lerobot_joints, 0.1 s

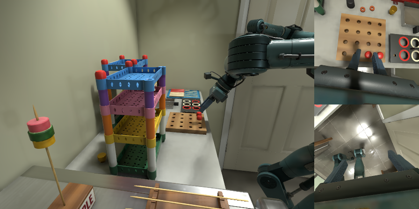R joints 111 72 -96 126 -76 98 -126, 347 -288 233, 0 0 -100, 0 -100 0, 110. L joints 88 17 -106 103 -131 81 105, 503 34 87, 56 10 -82, 18 -98 0, 31. Torso joints 342. Base. Camera 348 751 379, 45 -82 -36, -88 -48 -2
{"right_j1.pos": 111.2, "right_j2.pos": 71.9, "right_j3.pos": -96.0, "right_j4.pos": 125.6, "right_j5.pos": -76.3, "right_j6.pos": 97.7, "right_j7.pos": -125.7, "right_grip.pos": 100, "left_j1.pos": 88.4, "left_j2.pos": 16.7, "left_j3.pos": -106.5, "left_j4.pos": 103.0, "left_j5.pos": -130.7, "left_j6.pos": 80.8, "left_j7.pos": 105.4, "left_grip.pos": 28, "t1.pos": 341.7, "forward.pos": 0.0, "left.pos": 0.0, "turn_left.pos": 0.0}

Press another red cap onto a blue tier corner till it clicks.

{"right_j1.pos": 111.2, "right_j2.pos": 71.9, "right_j3.pos": -96.0, "right_j4.pos": 125.6, "right_j5.pos": -76.3, "right_j6.pos": 97.7, "right_j7.pos": -125.7, "right_grip.pos": 100, "left_j1.pos": 86.9, "left_j2.pos": 14.4, "left_j3.pos": -106.7, "left_j4.pos": 100.9, "left_j5.pos": -131.7, "left_j6.pos": 80.7, "left_j7.pos": 106.1, "left_grip.pos": 28, "t1.pos": 341.8, "forward.pos": -0.1, "left.pos": 0.1, "turn_left.pos": 0.0}
